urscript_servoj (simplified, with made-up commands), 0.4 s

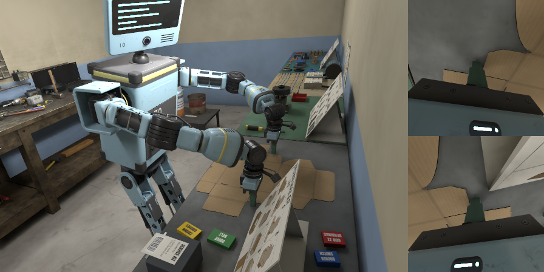R joints 98 20 -116 64 -81 67 -139, 561 -185 892, 0 -5 -100, 2 -100 5, 0. L joints 90 28 -99 67 -95 76 -138, 555 222 895, -1 6 -100, 0 -100 -6, 0. Torso joints 508. Base. Camera 780 -952 1548, -41 81 -42, 90 42 -9
right: servoj([1.7072, 0.3481, -2.0306, 1.1119, -1.4179, 1.1665, -2.4210])
right: rq_move(255)
left: servoj([1.5647, 0.4818, -1.7294, 1.1751, -1.6653, 1.3323, -2.4126])
left: rq_move(255)
set_torso([0.508])
set_base([0.000, 0.000, 0.0000])

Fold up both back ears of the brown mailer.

right: servoj([1.7000, 0.3397, -2.0332, 1.0967, -1.4206, 1.1612, -2.4253])
left: servoj([1.5622, 0.4714, -1.7411, 1.1549, -1.6640, 1.3123, -2.4193])
set_torso([0.506])
set_base([0.000, 0.000, 0.0001])
